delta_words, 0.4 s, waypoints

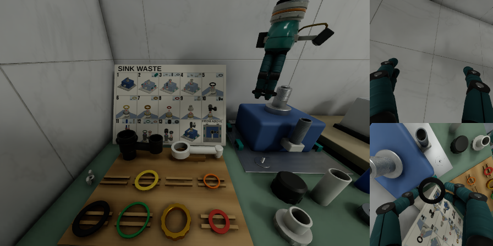R 219 83 341, 0 100 0, -55 0 -83, 49, tips 0 -33 146, 12 33 146, -12 33 146. L -145 -622 118, -77 9 63, 20 97 10, 126, tips 0 75 145, 12 -74 147, -12 -74 147. Base. Head -27 29. Camera 280, 0 48 88, 100 0 0

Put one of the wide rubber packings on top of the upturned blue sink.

R right 103 up 23 away 61 ccw 1 close 15t500503500i500498500m500498500 L right 0 B500500500
